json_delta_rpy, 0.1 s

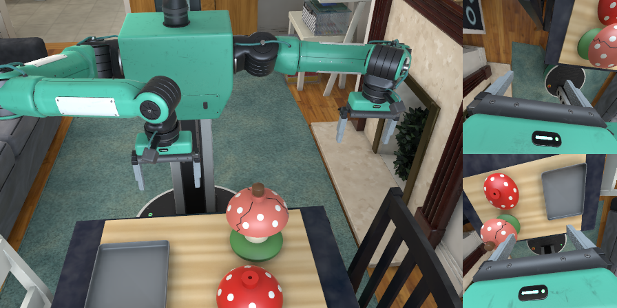R 577 -7 305, 0 0 -100, 0 -100 0, 110. L 424 474 289, 0 -7 -100, -3 -100 7, 110. Base. Camera 1269 92 908, -79 4 -61, 6 100 -1

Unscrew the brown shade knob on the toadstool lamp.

{"left": {"position": {"x": 0.9, "y": -0.2, "z": 1.8}}}
